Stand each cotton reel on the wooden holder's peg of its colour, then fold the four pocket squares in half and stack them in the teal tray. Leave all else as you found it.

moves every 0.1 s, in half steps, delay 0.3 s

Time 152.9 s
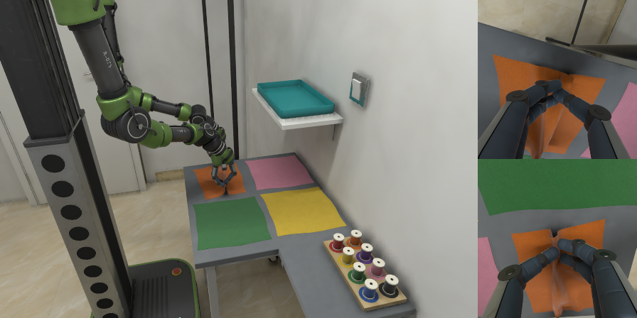C530 R479679520500600500402500479000t500494642i512508644m488509645e420583452 L469680569500600500592500539000t500503644i512497646m488497646e378584546

Lm500501500
hold
L501500498500498500500t500502501i500498500m500498500
R498500499 L504500500500496500500t500509501i500491500m500491500
R498502499 L513502501500492500500t500515501i500485500m500487500
R498504499 L523504503500486500500t500514500i500486500m500486500
R498506499 L533504503500480500500t500509500
R498508499 L539506506500476500500
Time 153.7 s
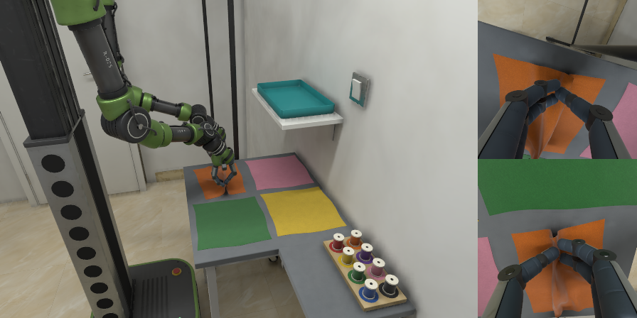C530 R479679520500600500402500479000t500494642i512508644m488509645e420583452 L469680569500600500592500540000t500507645i512494647m488494646e378584546

R498508499 L542506504500474500500
R498508499 L543508505500474500500
R498508499 L543508505503472499500
R498508499 L539512506502472501500
R498508499 L531514504501478498500
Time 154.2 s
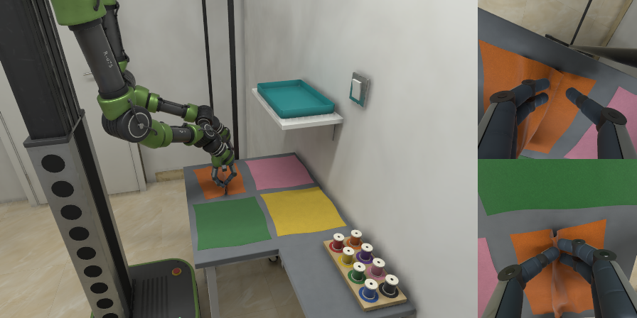C530 R479680520500600500402500479000t500494642i512508644m488509645e421583453 L475681570500600499586500551023t500521645i512481647m488480646e385584548

R498508499 L521518502500488500500
R498506499 L509522499
R498506499 L503524499
L500522500
R498504499 L500520500
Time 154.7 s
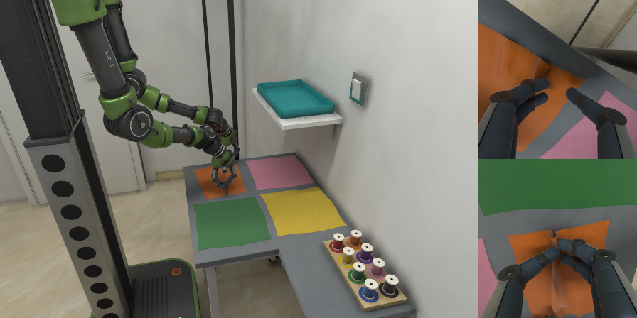C530 R479682520500600500402500478000t500494642i512508644m488509645e421583454 L483683571500600500577500564024t500521645i512480647m488480646e395584549

L498516499
R500502500 L498512499
hold
hold
R498500499
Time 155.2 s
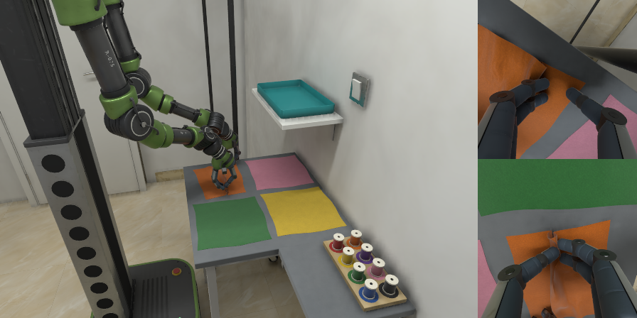C530 R479683520500600500402500479000t500494642i512508644m488509645e422583455 L483688571500600500577500564024t500521645i512480647m488480646e399583550

hold
Lt500501500
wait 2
Lt500501501
L501502498
L506502500
L511502500t500502501
L517502501
L523502503
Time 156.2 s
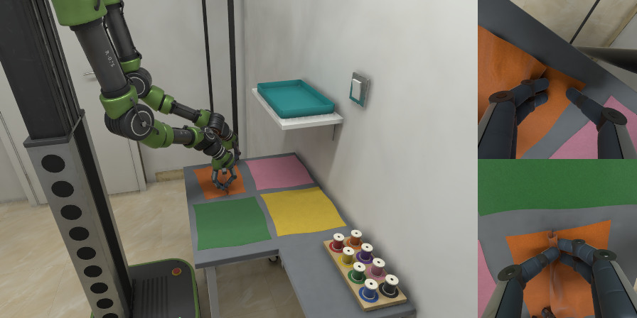C530 R479684520500600500402500479000t500494642i512508644m488509645e422583455 L483688571500600500577500564023t500520645i512480647m488480646e400583550

L524502504
L526502505t500504501
L526502505t500505501i500503500
L526502505i500504500
L526502505t500505501
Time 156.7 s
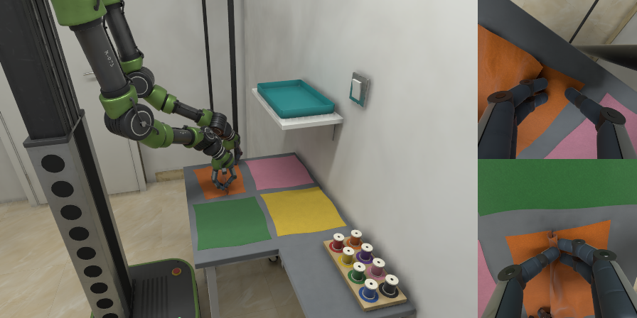C530 R479684520500600500402500479000t500494642i512508644m488509645e422583455 L486688571499600500577500564023t500519645i512478647m488480646e403583550

L526504505t500502500i500506499
L524504504t500501500i500507499
L524504504t500498499i500505499m500501500
L518502503t500494498i500506498m500504499
L514502504t500491498i500509498m500506499
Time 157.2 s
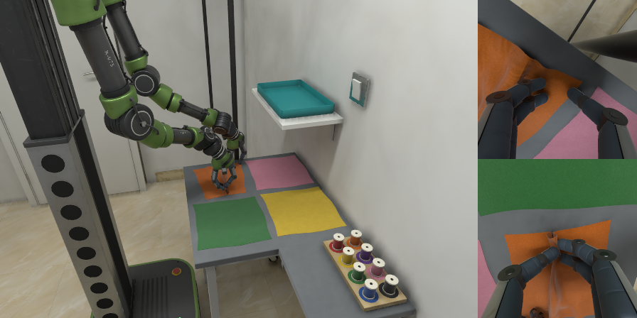C530 R479684520500600500402500479000t500494642i512508644m488509645e422583455 L491688572499600500577501564028t500523646i512476647m488480646e409582551

L510502502t500492498i500510498m500506498
hold
Lt500506502i500499501m500496501
hold
Lt500507502i500497502
